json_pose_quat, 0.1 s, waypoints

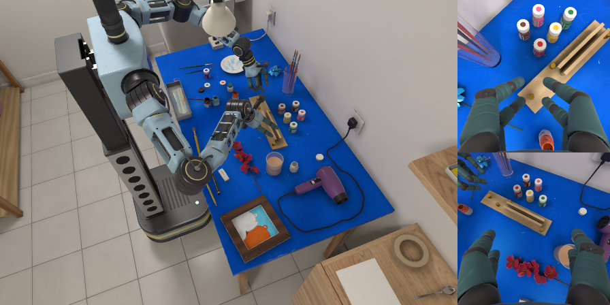R 465 -234 208, 51 24 -82, 41 -91 -1, 112, tips 19 -66 131, 19 66 131, -19 66 131, -19 -66 131. L 597 36 113, 31 -35 -88, -75 -66 0, 27, tips 18 21 131, 19 -22 131, -19 -21 131, -19 21 131. Base. Camera 101 -956 1185, 17 54 -83, 93 -36 -5
{"right": {"position": [0.465, -0.234, 0.208], "rotation": [0.065, -0.933, -0.202, -0.290], "gripper": 0.112, "thumb": [0.019, -0.066, 0.131], "index": [0.019, 0.066, 0.131], "middle": [-0.019, 0.066, 0.131], "ring": [-0.019, -0.066, 0.131]}, "left": {"position": [0.597, 0.036, 0.113], "rotation": [0.098, 0.884, -0.401, 0.219], "gripper": 0.027, "thumb": [0.018, 0.021, 0.131], "index": [0.019, -0.022, 0.131], "middle": [-0.019, -0.021, 0.131], "ring": [-0.019, 0.021, 0.131]}, "base": [0.000, 0.000, 0.000]}

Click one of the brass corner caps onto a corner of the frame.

{"right": {"position": [0.465, -0.235, 0.208], "rotation": [0.068, -0.933, -0.201, -0.289]}, "left": {"position": [0.598, 0.039, 0.075], "rotation": [0.098, 0.883, -0.402, 0.222], "thumb": [0.018, 0.022, 0.131], "middle": [-0.019, -0.022, 0.131], "ring": [-0.019, 0.022, 0.131]}, "base": [0.001, 0.000, 0.000]}
